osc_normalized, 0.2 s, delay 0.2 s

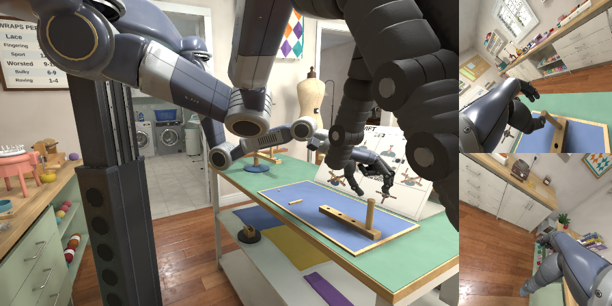R 467 -395 332, 2 1 -100, 41 -91 0, 96, tips 15 -12 123, 21 106 124, 4 106 125, -13 107 122, -28 104 102. L 614 92 142, 34 -8 -94, -92 20 -35, 40, tips 15 -20 124, 24 -74 125, 7 -75 125, -10 -40 66, -21 -39 60. Base. Camera 409 -523 375, -27 94 -22, 96 27 -4

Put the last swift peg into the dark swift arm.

[0.000, 0.000, 0.000, 0.000, 0.000, 0.000, -1.00, 0.000, 0.000, 0.000, 0.000, 0.000, 0.000, 0.000, 0.000, 0.000, 0.000, 0.000, 0.000, 0.000, 0.000, 0.000, -0.001, 0.001, -0.030, 0.000, 0.000, 0.000, 0.35, 0.002, -0.042, 0.000, 0.000, 0.041, 0.000, 0.000, 0.050, 0.000, 0.000, 0.000, 0.000, 0.000, 0.000, 0.000, 0.000, 0.000, 0.000]
